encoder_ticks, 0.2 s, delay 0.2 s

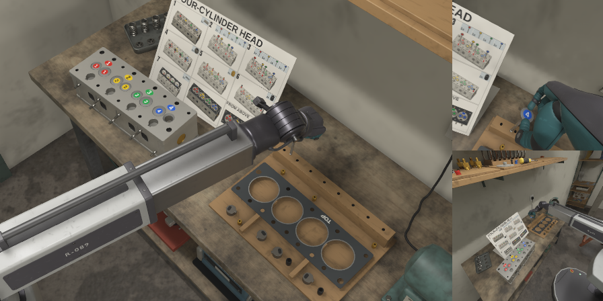R joints -2 90 205 18 -55 -10, 836 93 164, -3 20 -98, 98 17 1, 4, tips 18 29 105, 18 64 105, 7 32 73, -8 29 67, -17 31 58. Torso joints 708. Base. Camera 266 -555 1274, 29 51 -81, 87 -50 0
2031,3071,205,2252,1426,1930,4,18,29,105,18,64,105,7,32,73,-8,29,67,-17,31,58,708,0,0,2048

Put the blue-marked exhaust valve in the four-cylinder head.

1966,3099,150,2207,1420,2014,0,17,32,103,19,59,103,7,32,73,-8,29,65,-16,31,59,708,0,0,2048
